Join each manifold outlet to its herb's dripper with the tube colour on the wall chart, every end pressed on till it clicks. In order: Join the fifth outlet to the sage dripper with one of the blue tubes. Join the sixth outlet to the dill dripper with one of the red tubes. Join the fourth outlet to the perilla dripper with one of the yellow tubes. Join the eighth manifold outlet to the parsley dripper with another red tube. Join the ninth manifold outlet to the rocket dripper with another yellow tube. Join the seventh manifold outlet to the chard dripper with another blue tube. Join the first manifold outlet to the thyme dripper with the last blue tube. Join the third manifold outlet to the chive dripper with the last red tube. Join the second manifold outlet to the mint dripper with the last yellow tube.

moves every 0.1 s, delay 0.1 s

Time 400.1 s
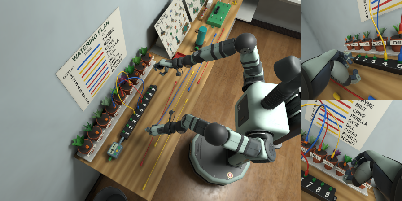C562 R513735423452586485420464548011t515523590i514556591m506536562r491534555e610659406 L501767346453579539585528545011t515477591i514444591m505463562r492466555e568682308

R510497499511494489500 L506495487484506492500
R510496499511493489500 L506495488484507492500
R511497499511493490500 L506495488484507492500
R511497499511493490500 L506495488485506491500
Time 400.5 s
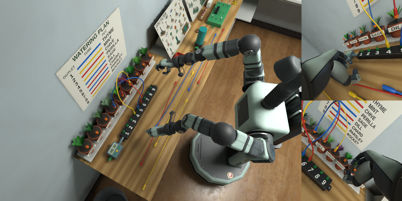C562 R517734423467594496411470535011t515523590i514556591m506536562r491534555e613658402 L504766340467591523592526531011t515477591i514444591m505463562r492466555e573676306

R510497499512494490500 L506495488484506491500
R510497498511494490500 L506496488484506492500
R510497498511493490500e503499497 L506496489484507492500
R511498499511493490500e503499499 L507496489484507491500
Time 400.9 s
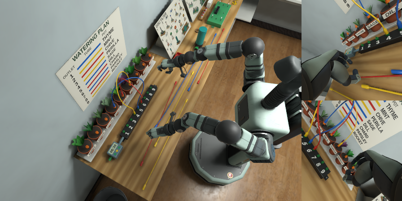C562 R522733423481598509405479522011t515523590i514556591m506536562r491534555e615657397 L507764334480598503597520517011t515477591i514444591m505463562r492466555e576672306

R511498499511494490500e502499498 L507496489484506491500
R510498498511494490500e502499498 L506496488485506492500
R509497498511494490500e501499500 L506496488485506492500
R509498499510494491500e501500501 L506497489486506493500
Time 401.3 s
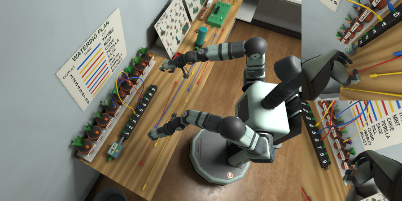C562 R526732423493597523401491510011t515523590i514556591m506536562r491534555e618656397 L509763329491598483599510504011t515477591i514444591m505463562r492466555e579670309

R508499499508495493500e500500499 L505498491488505494500
R506499499505497495500e499501499 L504498494491503495500
R504498499504498497500e498500500 L503498496494502497500
R503499500502499498500e498501501 L502499498497501498500
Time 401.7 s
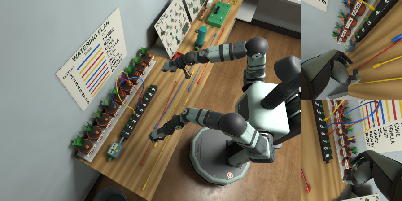C562 R529732423501594533400499504011t515523590i514556591m506536562r491534555e618656396 L511762325498595468600501498011t515477591i514444591m505463562r492466555e581669312

L502499499
L501499500499500500500
L501499500
hold
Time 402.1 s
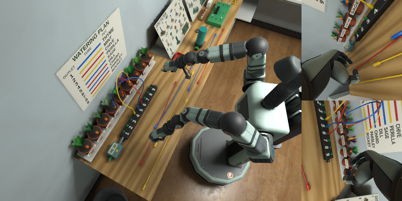C562 R529732423502594534400501503011t515523590i514556591m506536562r491534555e619656396 L511762325499594466600500497011t515477591i514444591m505463562r492466555e581669313

hold
hold
B499498499
B495493495
B489485489
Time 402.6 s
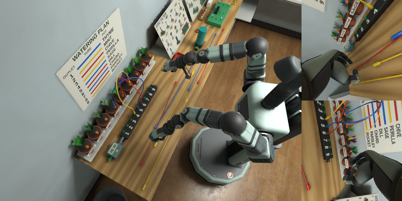C562 R529732423502594534400501503011t515523590i514556591m506536562r491534555e619656397 L512762325499594466600500496011t515477591i514444591m505463562r492466555e581669314

B483477482
B478469476
B473462471
B468456467
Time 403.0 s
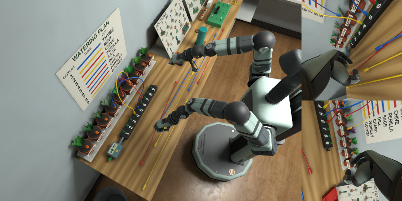C562 R543732439504594534400501509011t515523590i514556591m506536562r491534555e629656406 L520762342497594466600500491011t515477591i514444591m505463562r492466555e587669325

B464451463
B461448460
B458445458
B457444457
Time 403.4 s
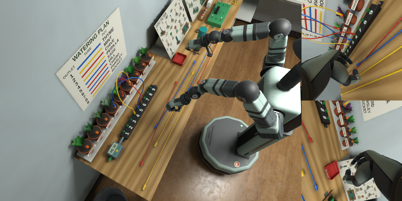C562 R573732469507594534402501520011t515523590i514556591m506536562r491534555e653656425 L539762375493594466598500480011t515477591i514444591m505463562r492466555e603669349

B457443456
B458444456
B459445457
B461448460
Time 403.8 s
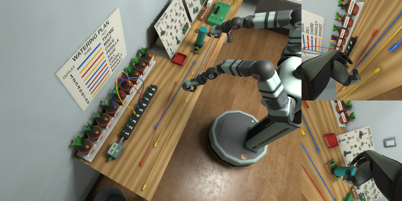C562 R611732499511594532405500532011t515523590i514556591m506536562r491534555e684656445 L565762410489594467595500468011t515477591i514444591m505463562r492466555e625669375

B464452464
B469458468
B474464472
B479471477
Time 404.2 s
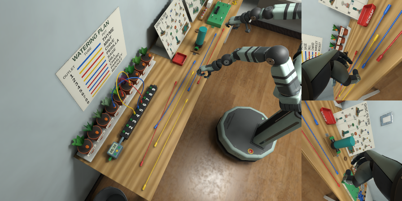C562 R645732519514594531409500542011t515523590i514556591m506536562r491534555e713656458 L590762435485594469591500458011t515477591i514444591m505463562r492466555e647669396

B484478484
B490486490
R499499497
hold
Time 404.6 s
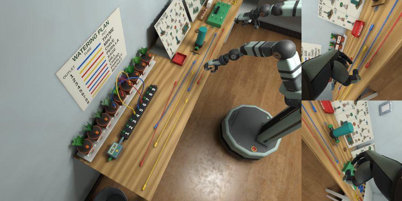C562 R659732526516594530411500545011t515523590i514556591m506536562r491534555e727656463 L601762445484594469589500454011t515477591i514444591m505463562r492466555e658669405

hold
hold
hold
hold
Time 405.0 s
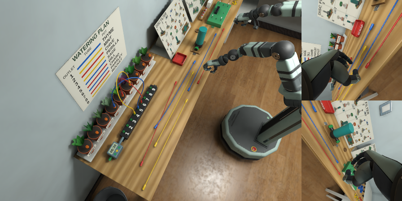C562 R658732525516594530411501545011t515523590i514556591m506536562r491534555e727656463 L600762444485594469589500454011t515477591i514444591m505463562r492466555e658669405

R501504504 L500501499
R499511510 L497504499
R498518517 L495507498
R499524523 L495508498
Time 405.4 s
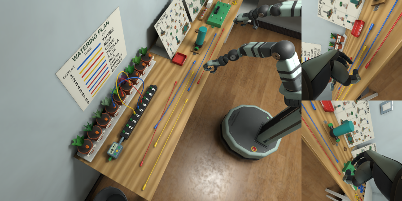C562 R658735528516594530411500545011t515523590i514556591m506536562r491534555e726656465 L599763444484594470589500454011t515477591i514444591m505463562r492466555e658670405

R500530529 L495509498
R499534533 L494510498
R499536535 L492513498
R498537536500500501500 L490515497
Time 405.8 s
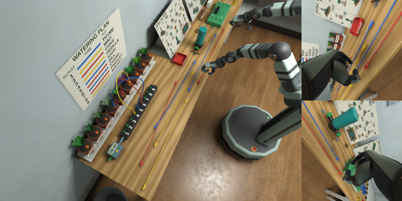C562 R657748541516594530411501545011t515523590i514556591m506536562r491534555e720662476 L597767444484594470589500454011t515477591i514444591m505463562r492466555e655672406

R498537536 L490515496
R499537536 L491514496
R499536535 L492513497
R499535534 L492512497
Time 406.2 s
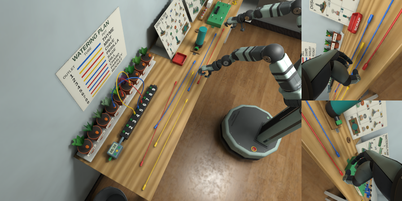C562 R656764557516594530411501546011t515523590i514556591m506536562r491534555e714673490 L592774443484594469589500454011t515477591i514444591m505463562r492466555e651677407

R498531530 L493510497
R499527526 L494508498
R500520519 L496506498
R500513513 L498504498
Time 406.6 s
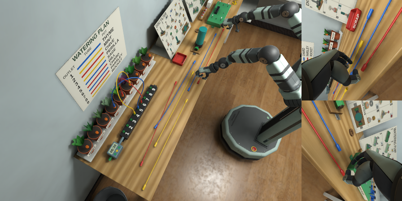C562 R655777569516594530411501546011t515523590i514556591m506536562r491534555e710687502 L589778442484594469589500454011t515477591i514444591m505463562r492466555e648680408

R500505506 L499502498
hold
hold
hold
L500504499
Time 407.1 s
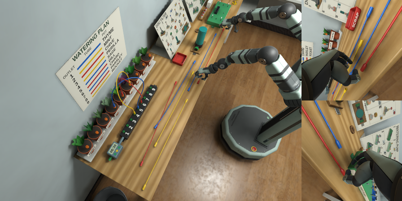C562 R655779572516594530411500546011t515523590i514556591m506536562r491534555e710691504 L589779442484594469589500454011t515477591i514444591m505463562r492466555e648681408

L500510499
L499515498
L499517498
L500514499
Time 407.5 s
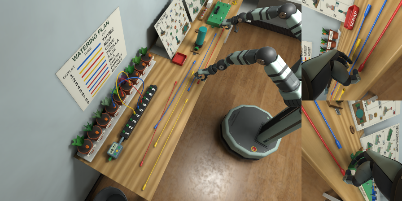C562 R655779572516594530411500546011t515523590i514556591m506536562r491534555e710691504 L588783441484594469589500454011t515477591i514444591m505463562r492466555e646684409

L501511499
R501499499 L501509499
L501509499t500498500i500502500
L500506499t500495500i501505500
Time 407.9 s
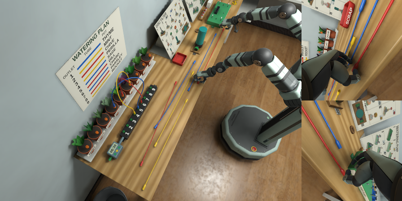C562 R655779572516594530411500546011t515523590i514556591m506536562r491534555e710691504 L588788441484594469589500454011t515477591i514444591m505463562r492466555e645688410

L500503499
Li501505500
Li500505500
L501501499t500499500i500505500
